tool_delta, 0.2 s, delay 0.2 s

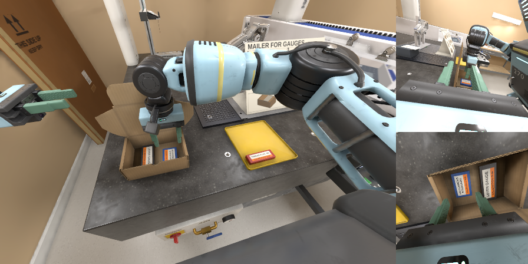R -98 328 281, -1 100 -2, -97 -2 -23, 62. L -330 178 288, 97 0 24, 24 0 -97, 40. Base. Head -14 46. Camera 399, 0 72 70, 100 0 0

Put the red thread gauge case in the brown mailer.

R526420460500500493500 L500500500 B500500500 E499500
